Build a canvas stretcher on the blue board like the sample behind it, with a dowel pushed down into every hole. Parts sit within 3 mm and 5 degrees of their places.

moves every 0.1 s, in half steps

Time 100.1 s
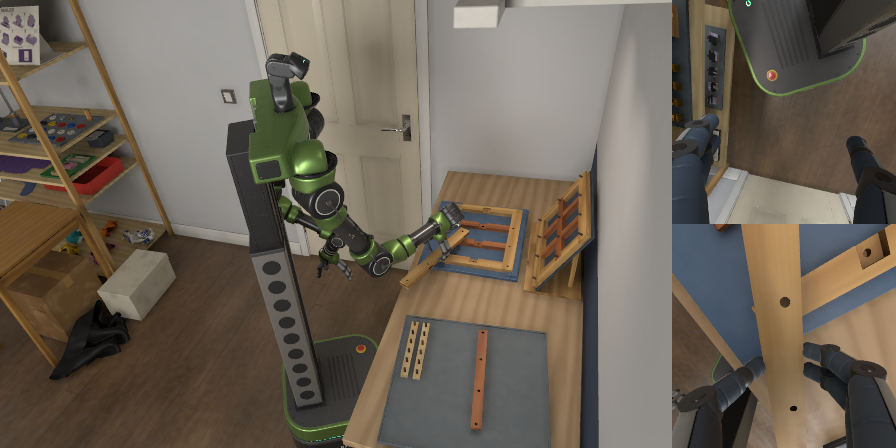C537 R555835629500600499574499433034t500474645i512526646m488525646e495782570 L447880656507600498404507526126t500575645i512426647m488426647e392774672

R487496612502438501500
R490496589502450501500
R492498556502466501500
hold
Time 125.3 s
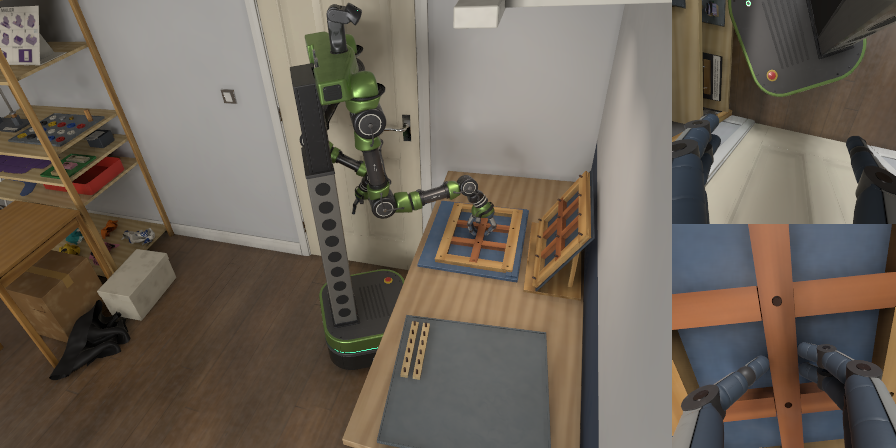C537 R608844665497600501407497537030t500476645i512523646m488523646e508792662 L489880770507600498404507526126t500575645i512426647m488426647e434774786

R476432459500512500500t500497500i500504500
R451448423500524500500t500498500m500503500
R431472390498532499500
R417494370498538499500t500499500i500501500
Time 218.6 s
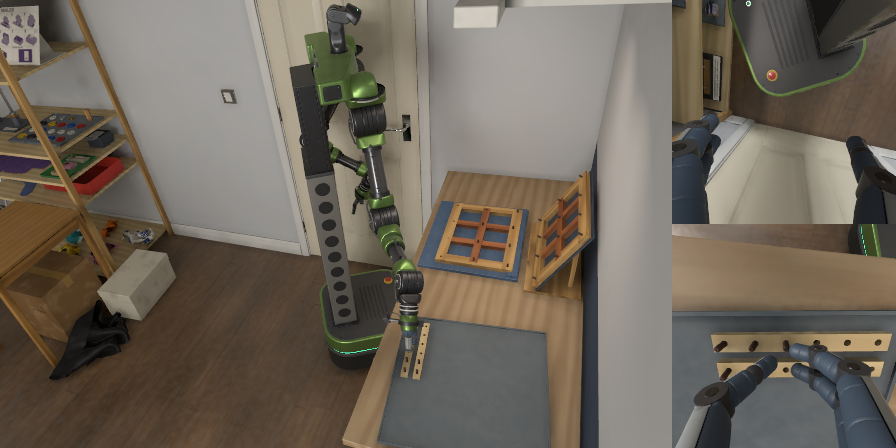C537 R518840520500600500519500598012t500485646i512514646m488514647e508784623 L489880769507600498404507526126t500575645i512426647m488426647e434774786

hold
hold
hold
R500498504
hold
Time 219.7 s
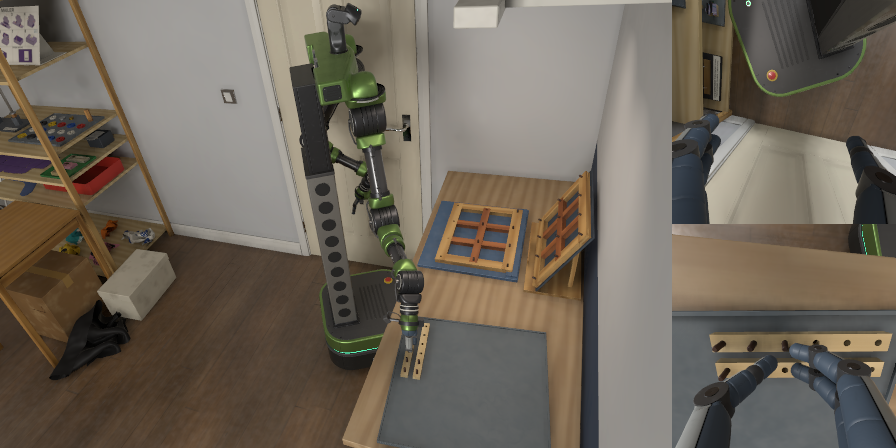C537 R518841521500600500519500598012t500485646i512514646m488514647e508784623 L489880769507600498404507526126t500575645i512426647m488426647e434774786

R498526504
R498524504
hold
R499506502
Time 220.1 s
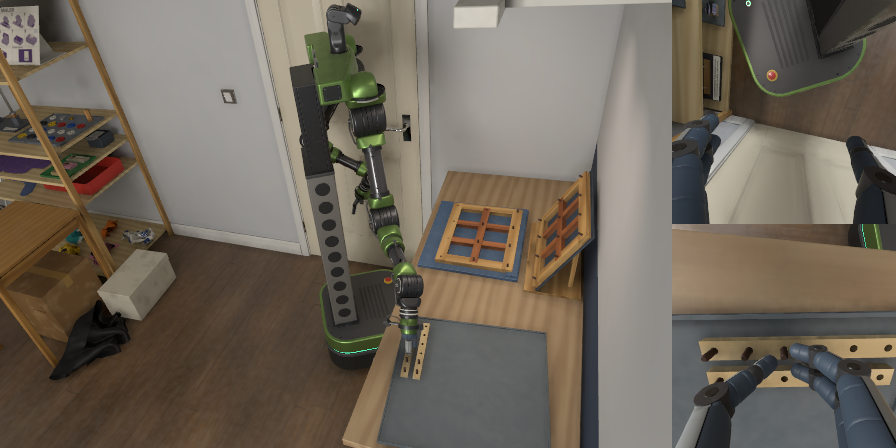C537 R518844521500600500520500598012t500485646i512514646m488514647e507784623 L489880769507600498404507526126t500575645i512426647m488426647e434774786

hold
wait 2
Rt500505500i500495500m500495500
hold
Rt500505500i500495500m500495500
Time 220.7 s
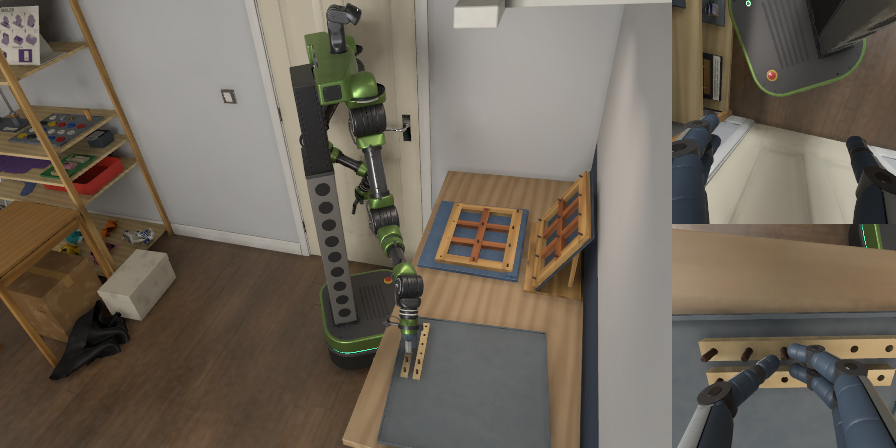C537 R518845521500600500520500598006t500488646i512511647m488511647e507784623 L489880769507600498404507526126t500575645i512426647m488426647e434774786

Rt500506500i500495500m500495500
Rt500506500i500495500m500495500
Rt500502499i500498499m500499499
Rt500504497i500495497m500498498
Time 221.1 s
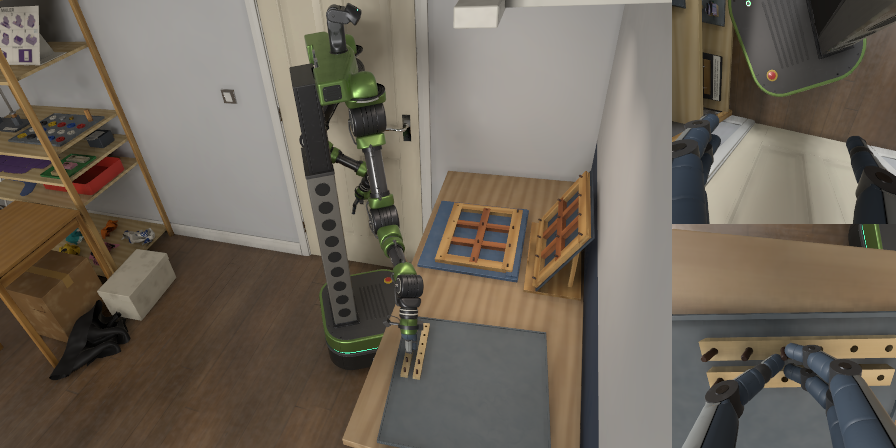C537 R518844521500600500520500598000t500492646i512510648m488506646e507784623 L489880769507600498404507526126t500575645i512426647m488426647e434774786

Rt500506496i500493496m500497498
R499492502
R499478502i500492497m500497499
R501462503
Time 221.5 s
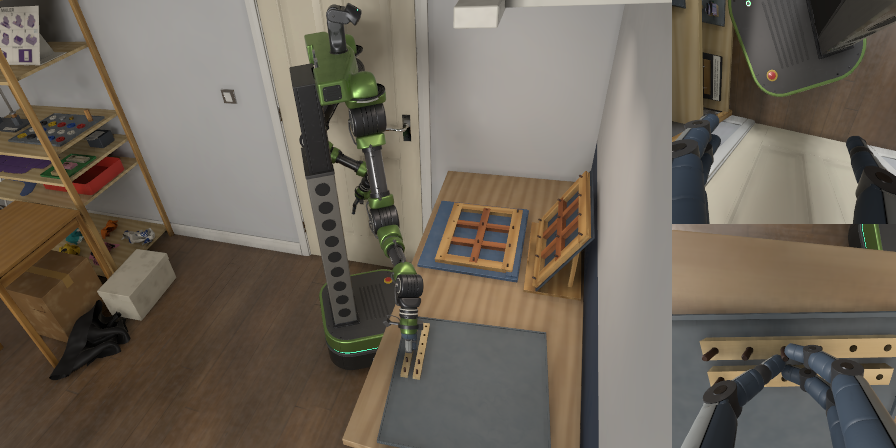C537 R518843521500600500520500598000t500493645i512510646m488504645e507784623 L489880769507600498404507526126t500575645i512426647m488426647e434774786

R503450504
R512440521500498500500
R529434550502496501500
R549442586502492501500
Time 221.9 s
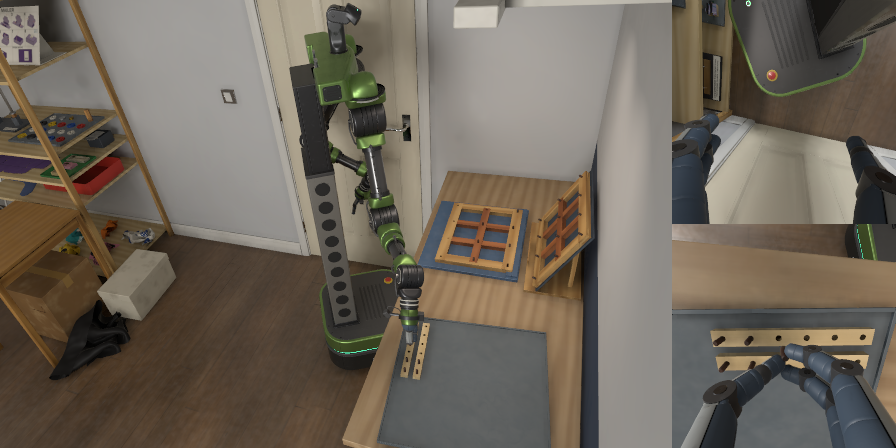C537 R520834524500600500519500598000t500493644i512510647m488503645e508785626 L489880769507600498404507526126t500575645i512426647m488426647e434774786

R566464615502490501500
R576484635502488501500
R582496643502488501500
R583498643502488501500
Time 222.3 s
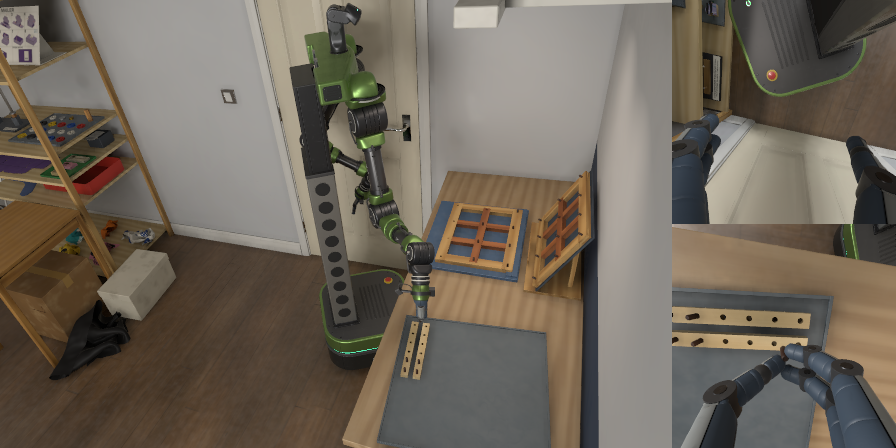C537 R532829545499600500513500599000t500493644i512510647m488503645e507790643 L489880769507600498404507526126t500575645i512426647m488426647e434774786

R582500643504490502500
R582500641504490502500
R582500641504488500500
R582500641504488500500
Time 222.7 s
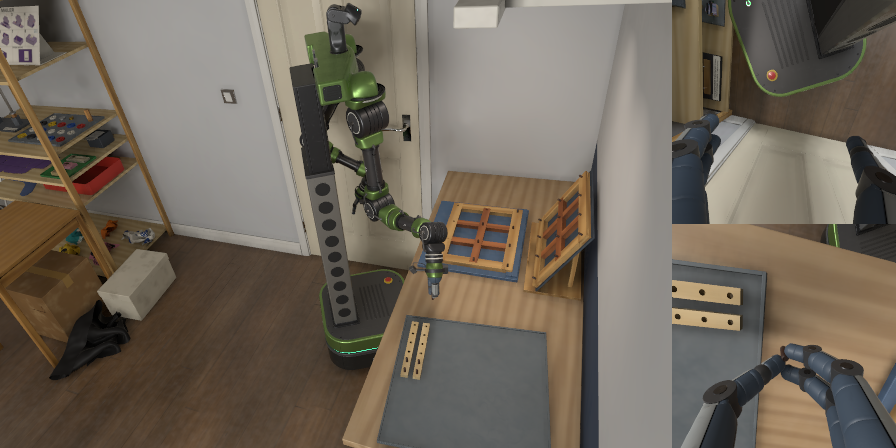C537 R547829570498600501506499600000t500493644i512509647m488503645e503792658 L489880769507600498404507526126t500575645i512426647m488426647e434774786

R582502643503488499500
R582502641502488501500
R582502641502488501500
R584500642504488502500
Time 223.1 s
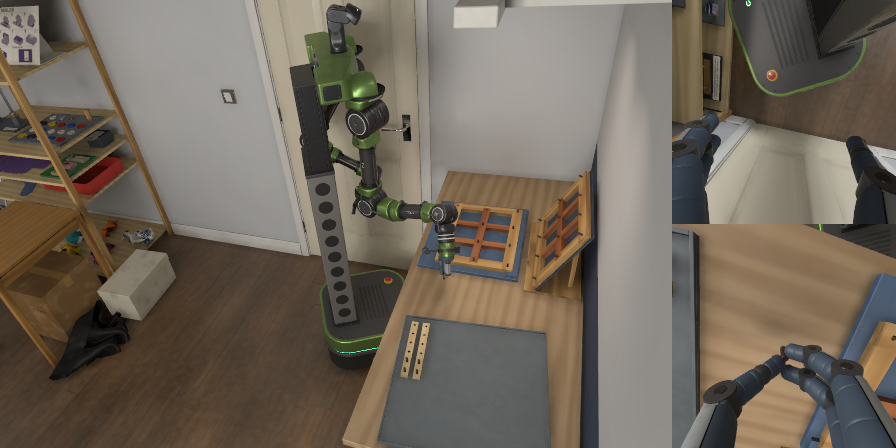C537 R561830595497600502499498600000t500493644i512509647m488503645e497792665 L489880770507600498404507526126t500575645i512426647m488426647e434774786

R584500642504488500500
R584502642504490500500
R584502642504490500500
R585502640504488500500
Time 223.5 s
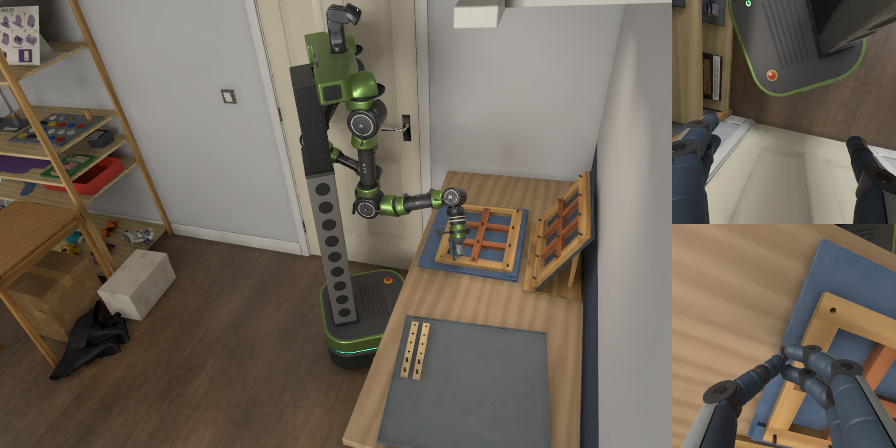C537 R575830619497600503493497600000t500493644i512509647m488503645e496792663 L489880770507600498404507526126t500575645i512426647m488426647e434774786

R585500640504488500500
R584500642504488502500
R584502642504488502500
R586502642504488502500
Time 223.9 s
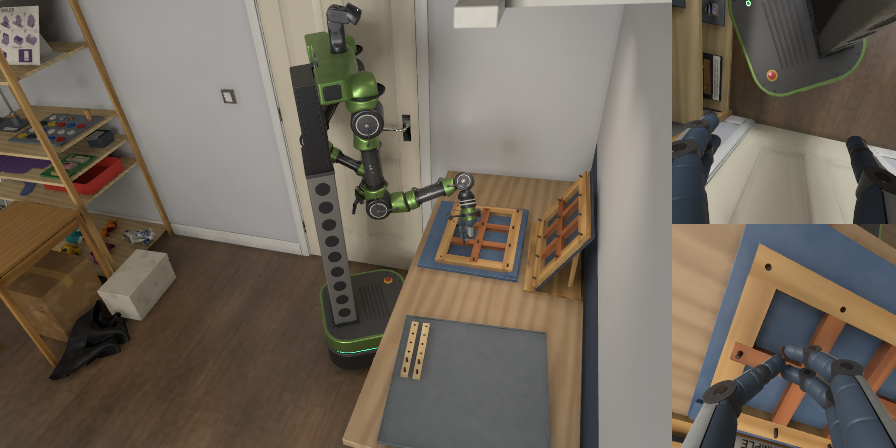C537 R590830644495600504485496599000t500493644i512509647m488503645e505792661 L489880770507600498404507526126t500575645i512426647m488426647e434774786

R586500642504488500500
R586500642504490500500
R586500642503490499500t500504499i500491496
R586500642503488499500
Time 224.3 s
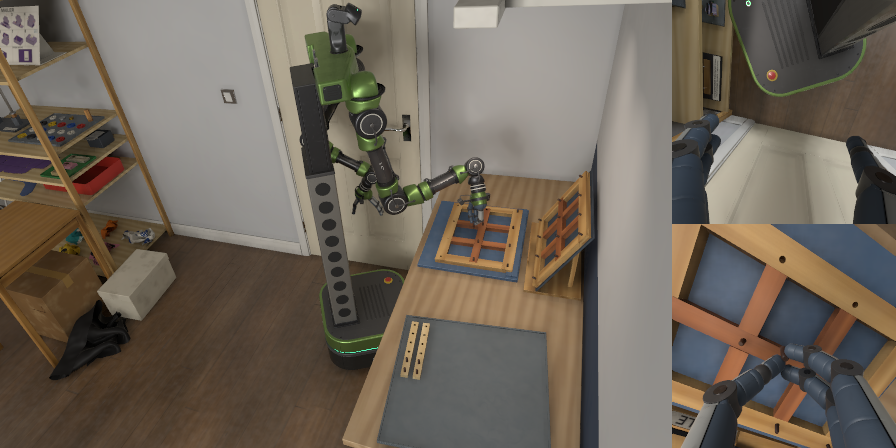C537 R605830669495600505479494598000t500493645i512509646m488503645e521790665 L489880770507600498404507526126t500575645i512426647m488426647e434774786

R584500642502488501500
R581498638504488502500
R579498634504490500500
R567502618504490500500
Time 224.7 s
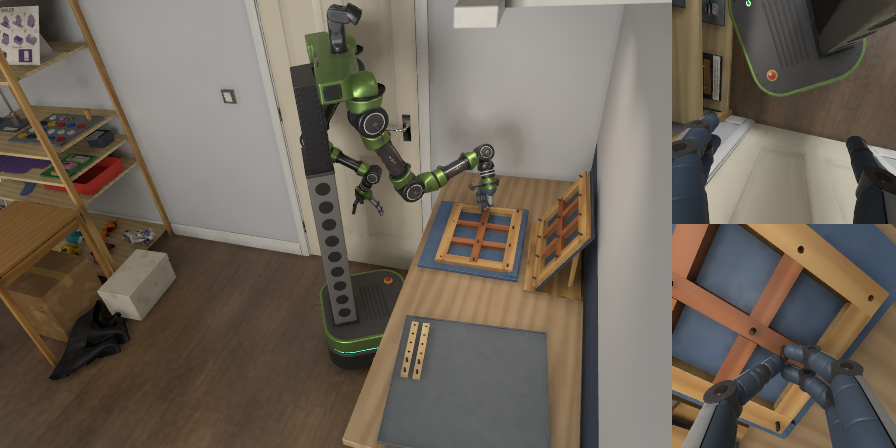C537 R619830693493600505472493596000t500492645i512509646m488503645e538784675 L489880770507600498404507526126t500575645i512426647m488426647e434774786

R550510589
R530512553503496499500
R513508524
hold
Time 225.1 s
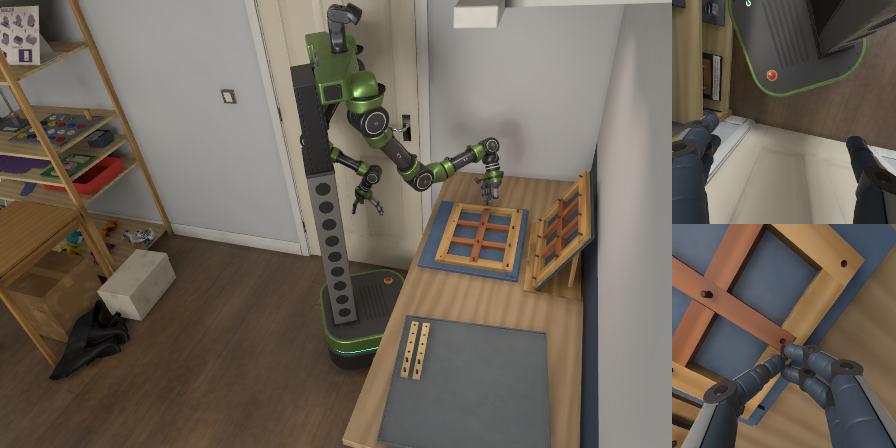C537 R626832705493600506469492595000t500492645i512509646m488503645e546778682 L489880770507600498404507526126t500575645i512426647m488426647e434774786

hold
hold
hold
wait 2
R497500496
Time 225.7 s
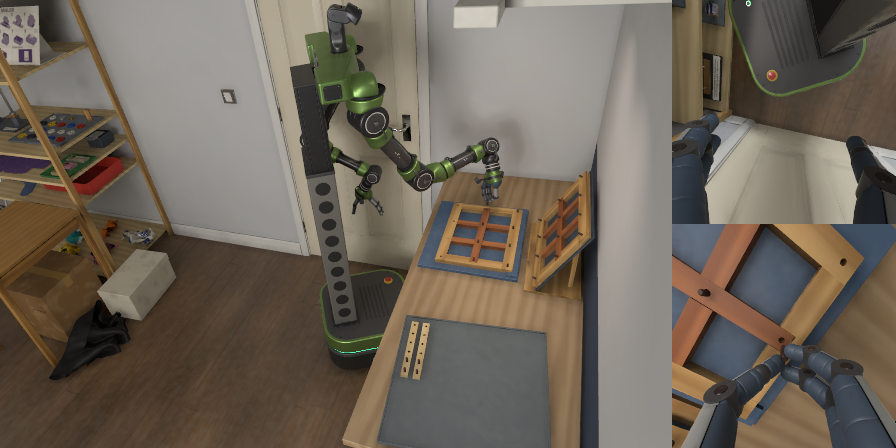C537 R626832706493600506469492595000t500492645i512509646m488503645e546778682 L489880770507600498404507526126t500575645i512426647m488426647e434774786

hold
hold
R499498497
hold
hold
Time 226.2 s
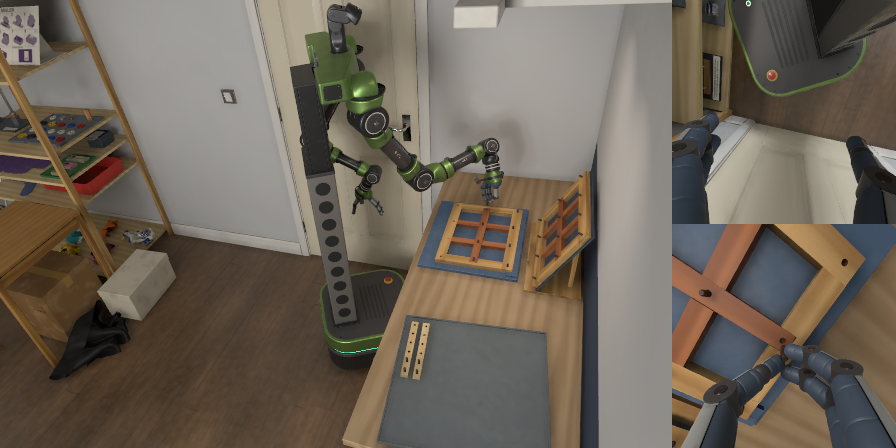C537 R626832705493600506469492595000t500492645i512509646m488503645e546778682 L489880770507600498404507526126t500575645i512426647m488426647e434774786

R497512501497500496500
R496526500495500491500
R495532502
R496528500496500494500
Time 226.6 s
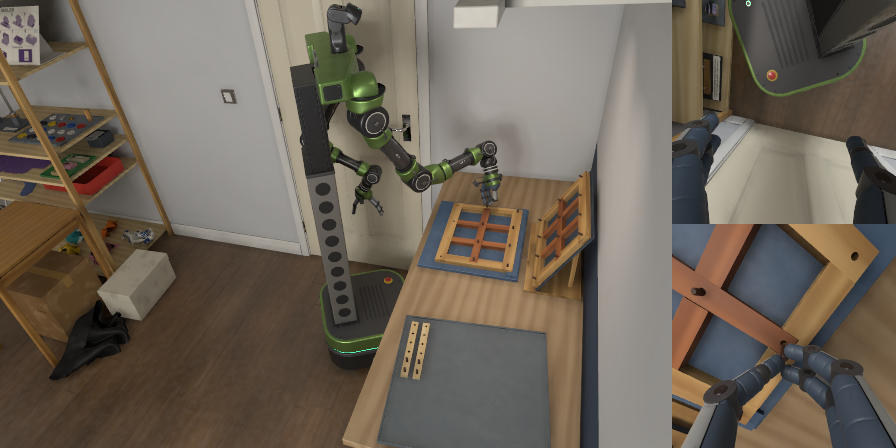C537 R626836706497600504468495595000t500492645i512509646m488503645e544779682 L489880770507600498404507526126t500575645i512426647m488426647e434774786

R497520501
R498518499
R498512499
hold
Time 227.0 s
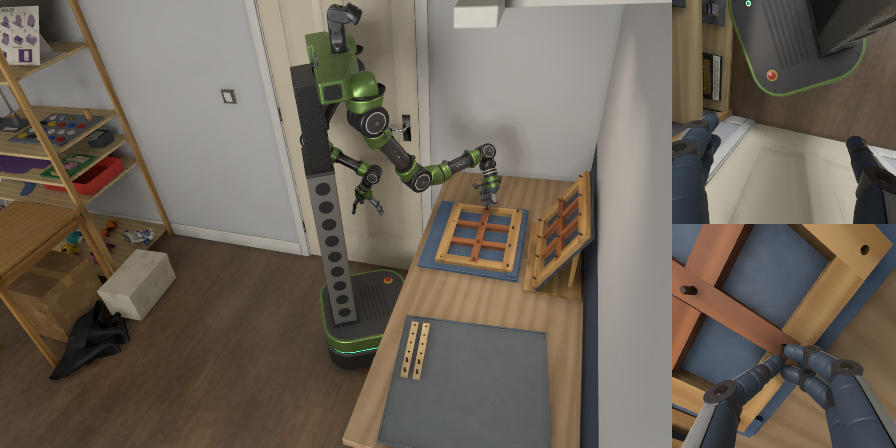C537 R626839706498600504468496595000t500492645i512509646m488503645e544779682 L489880770507600498404507526126t500575645i512426647m488426647e434774786

hold
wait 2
R498504499
R498510499
R500516500
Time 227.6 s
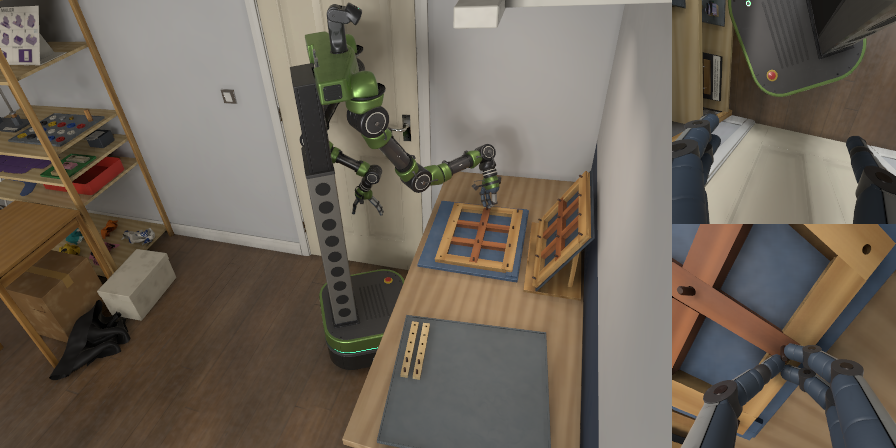C537 R626840706498600504469496595000t500492645i512509646m488503645e544779682 L489880770507600498404507526126t500575645i512426647m488426647e434774786

R500516500
hold
R498506499
hold
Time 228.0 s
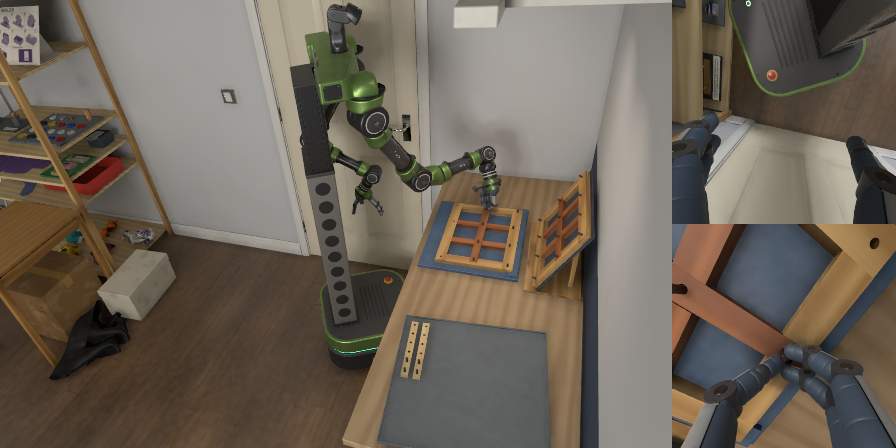C537 R626843706498600504468496595000t500492645i512509646m488503645e544779682 L489880770507600498404507526126t500575645i512426647m488426647e434774786

hold
hold
Rt500502499i500496498
Rt500501500i500499500m500499500
Rt500498500i500501500m500502500
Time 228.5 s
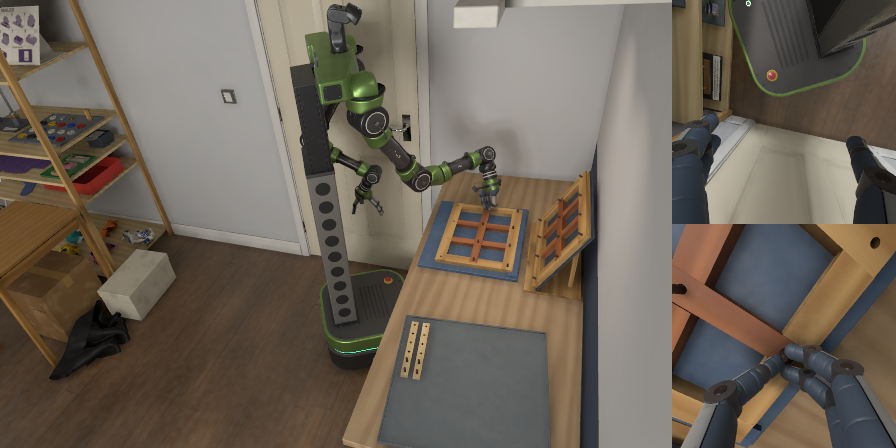C537 R626843706498600504468496595000t500492645i512510646m488503645e544779682 L489880770507600498404507526126t500575645i512426647m488426647e434774786

Rt500497500i500502500m500503500
Rt500496500i500504500m500505500
Rt500494500i500505500m500507501
Rt500493500m500507501
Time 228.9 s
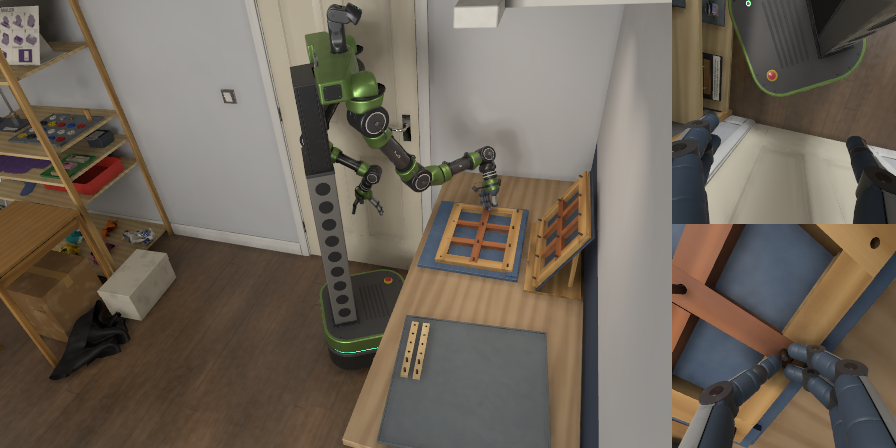C537 R626843706498600504469496595005t500488645i512514647m488508645e544779682 L489880770507600498404507526126t500575645i512426647m488426647e434774786

Ri500501500m500506502
Rt500496501m500504501
Rt500497501
R499490497
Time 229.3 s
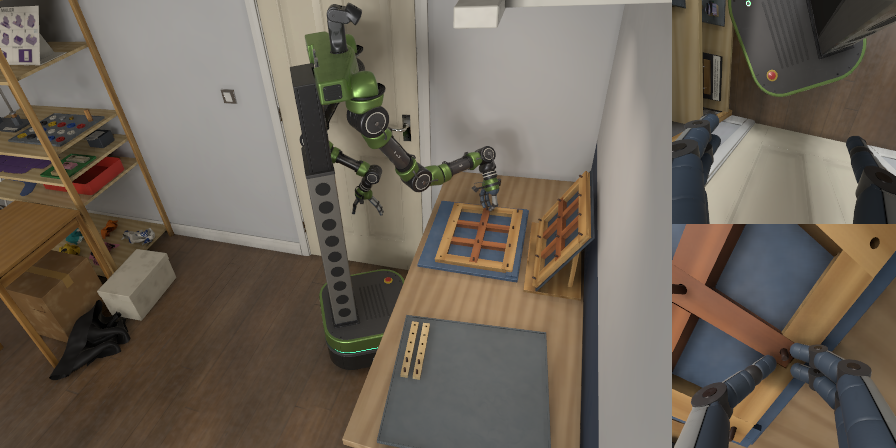C537 R626843706498600504468496595014t500483645i512515647m488514646e544779682 L489880770507600498404507526126t500575645i512426647m488426647e434774786

R499476497
R494458486t500501500
R481444466500502500500t500502500
R464448433500508500500
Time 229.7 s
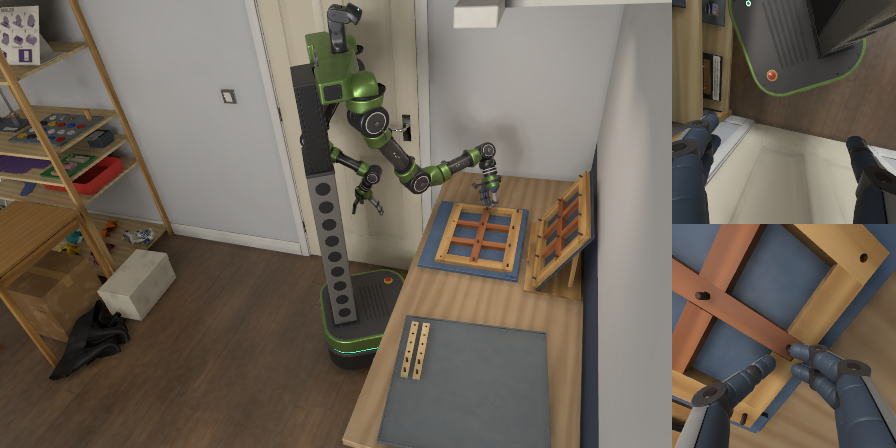C537 R625835702498600504469496595014t500483646i512515647m488514646e543780681 L489880770507600498404507526126t500575645i512426647m488426647e434774786

R444468397500512500500
R430488370500514500500t500501500
R424498356498516499500
R423498353497516501500
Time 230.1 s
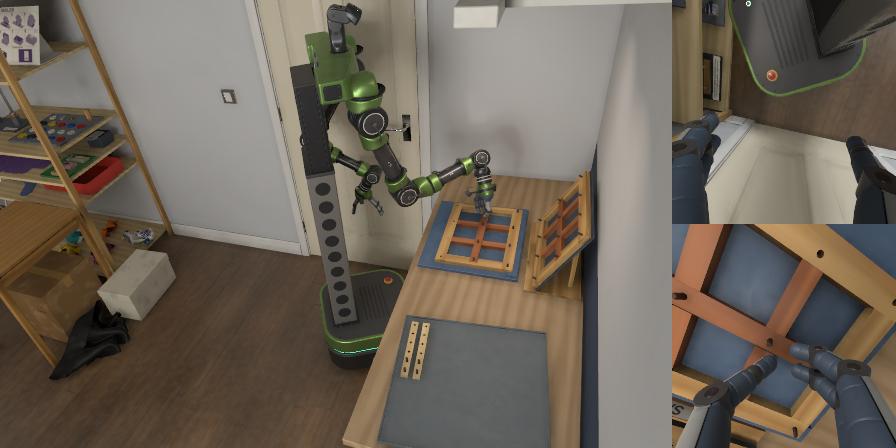C537 R613833680499600504478496597013t500484646i512515647m488514646e530787671 L489880770507600498404507526126t500575645i512426647m488426647e434774786

R425498354497516501500
R424498356497516501500
R424500356498518499500
R424500356498518499500
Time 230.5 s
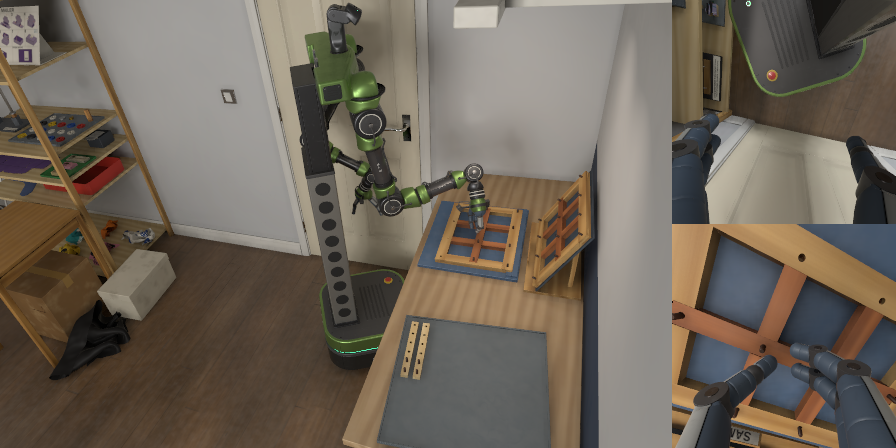C537 R600833655499600503488497599013t500484646i512515647m488514646e515791663 L489880770507600498404507526126t500575645i512426647m488426647e434774786

R424500356497516501500
R424500356497516501500
R425500354497516501500
R425500354498516499500
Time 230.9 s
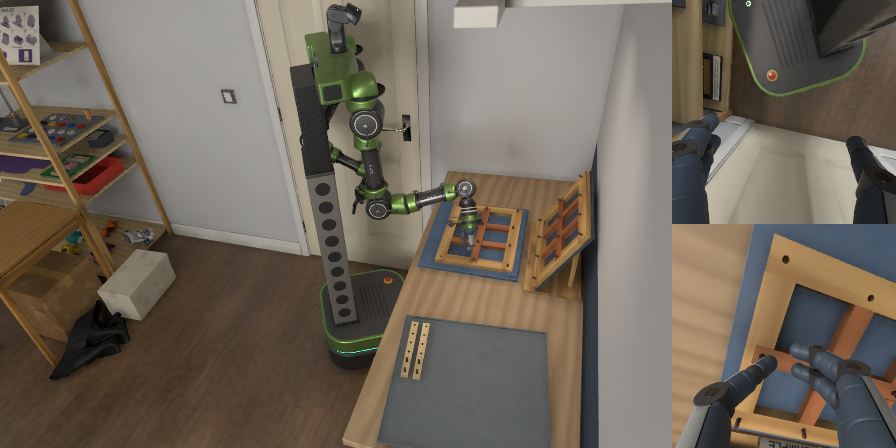C537 R587833629499600503498497600013t500484646i512515647m488514646e504792661 L489880770507600498404507526126t500575645i512426647m488426647e434774786

R427500355497516501500
R427500355497516501500
R427500355497518501500
R427500355496518500500
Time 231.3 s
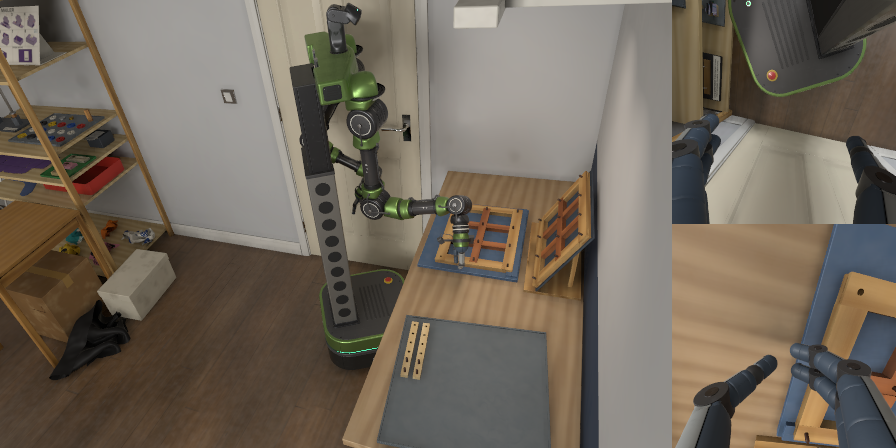C537 R574833604499600503508497600013t500484646i512515647m488514646e501792661 L489880770507600498404507526126t500575645i512426647m488426647e434774786

R427500355496516500500
R427502353496516500500
R426500352497516501500
R426500352498516499500
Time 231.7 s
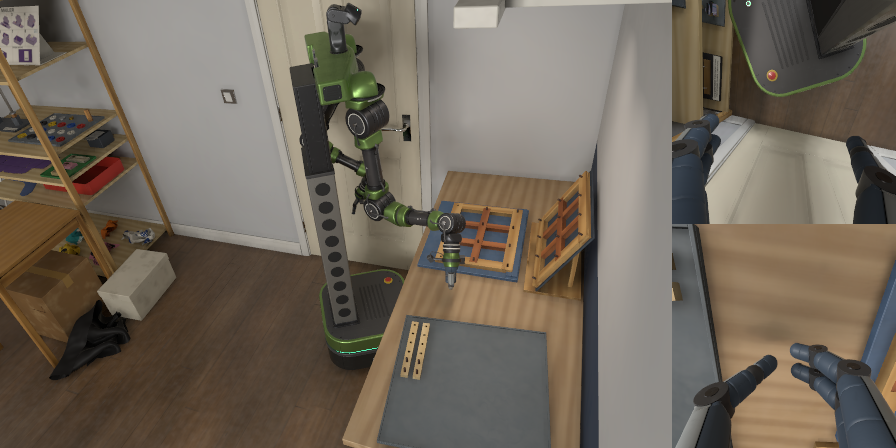C537 R561833578500600502518498598013t500484646i512515647m488514646e505792658 L489880770507600498404507526126t500575645i512426647m488426647e434774786

R426500352497516501500
R427500353497516501500
R428500351497518501500
R428498351496518500500
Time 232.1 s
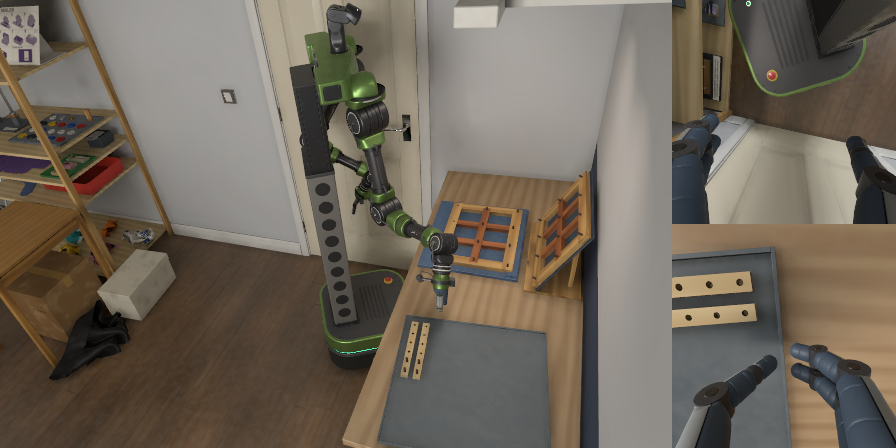C537 R548833553500600502528498596013t500484646i512515647m488514646e510790646 L489880769507600498404507526126t500575645i512426647m488426647e434774786

R426498350496516500500
R427498353497516501500
R427498353498516499500
R428500356498516499500
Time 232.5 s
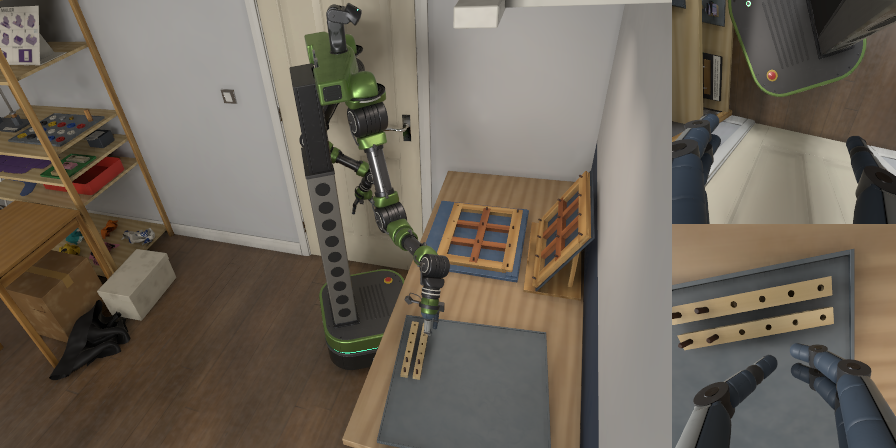C537 R535833527500600501537499593013t500484646i512515647m488514646e513785627 L489880769507600498404507526126t500575645i512426647m488426647e434774786

R429502358496516500500
R442514382497514501500
R463532422
R482538460
